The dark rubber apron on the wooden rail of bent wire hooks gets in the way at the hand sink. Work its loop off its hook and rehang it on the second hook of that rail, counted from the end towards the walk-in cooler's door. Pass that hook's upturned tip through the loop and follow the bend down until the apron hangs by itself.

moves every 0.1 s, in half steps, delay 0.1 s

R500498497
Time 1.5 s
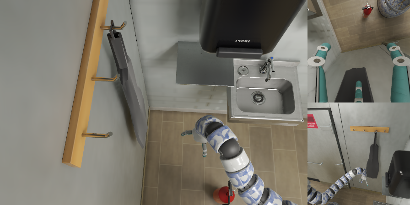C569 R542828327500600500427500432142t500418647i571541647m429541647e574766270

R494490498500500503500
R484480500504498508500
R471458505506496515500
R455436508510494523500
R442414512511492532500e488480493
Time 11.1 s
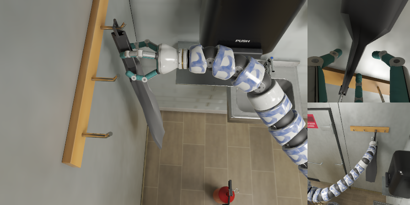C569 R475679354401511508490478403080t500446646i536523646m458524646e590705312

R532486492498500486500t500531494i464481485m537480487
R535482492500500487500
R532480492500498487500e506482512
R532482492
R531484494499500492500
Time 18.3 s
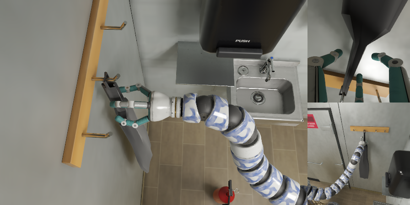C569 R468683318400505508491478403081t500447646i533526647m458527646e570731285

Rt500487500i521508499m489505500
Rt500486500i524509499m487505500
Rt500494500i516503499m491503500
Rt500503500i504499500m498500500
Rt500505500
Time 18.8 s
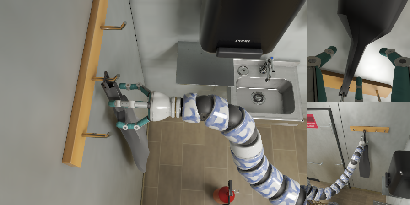C569 R468683318400505508491478403115t500432646i555534646m445532646e570731285

Rt500501500i501500500m499500500
R512498494i501500500
R525498494t500495500i505502500m495503500
R542498492
R555500492t500495500i505502500m496502500
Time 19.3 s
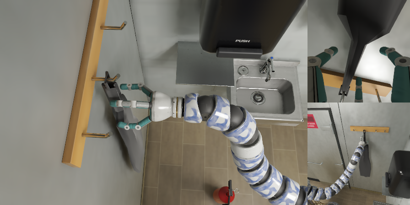C569 R470683318400505508491478403114t500435647i556533647m444533647e570731285

R572504491t500496500i504502500m496502500
R586508489t500496500i504502500m496502500e528528484
R598512486t500497500i503502500e532526482
R605514487t500497500i503502500m497502500
R600516487
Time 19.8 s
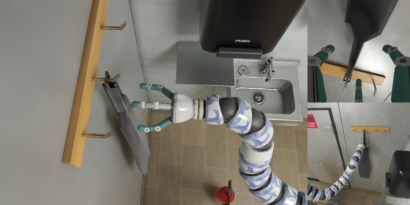C569 R486684317400505508491478403129t500427646i563536647m437536647e575737281

R588512489t500498500m498501500
R564512490
R545506492
R523502493
hold
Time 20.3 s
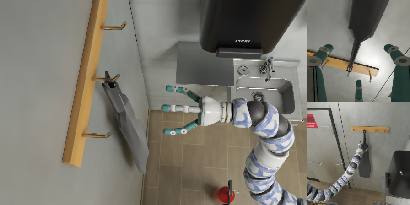C569 R504688316400505508491477403135t500424646i565537647m435538647e580742279

hold
hold
hold
hold
hold
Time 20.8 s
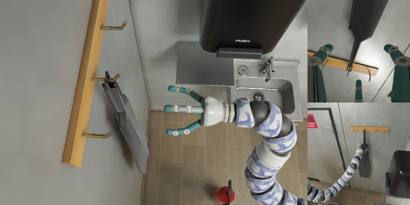C569 R505688316400505508491478403135t500424646i565537647m435538647e581742279

R501496496
hold
hold
hold
hold
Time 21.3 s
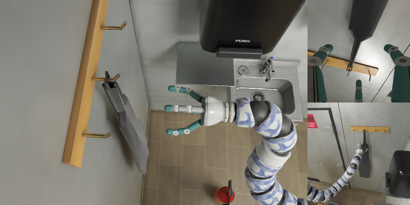C569 R505688316400505508491478403135t500424646i565537647m435538647e581742279

done
